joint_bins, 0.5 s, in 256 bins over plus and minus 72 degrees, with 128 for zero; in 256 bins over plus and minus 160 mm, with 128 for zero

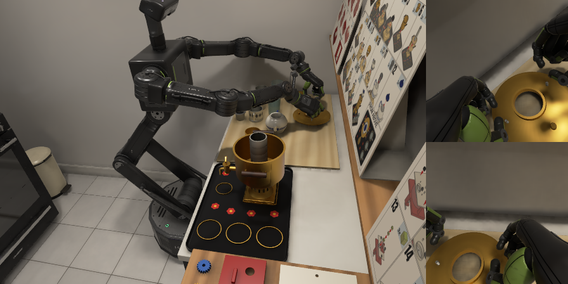R joints 76 0 -88 49 -133 42 -88, 685 98 75, 14 53 -84, 97 -26 -1, 8, tips 18 31 106, 18 63 108, 6 43 75, -10 40 66, -21 39 60. L joints 79 32 -85 50 94 -46 2, 685 217 75, -6 -20 -98, -96 27 1, 8, tips 18 -31 107, 18 -63 108, 6 -44 75, -10 -40 66, -21 -39 59. Torso joints 376. Base. Camera 632 -1230 827, -27 78 -56, 96 25 -12

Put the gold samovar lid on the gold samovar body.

122 126 126 122 123 120 131 19 128 128 128 128 128 128 128 128 128 128 128 128 128 128 128 121 127 130 125 127 134 125 20 128 128 128 128 128 128 128 128 128 128 128 128 128 128 128 128 128 128 128
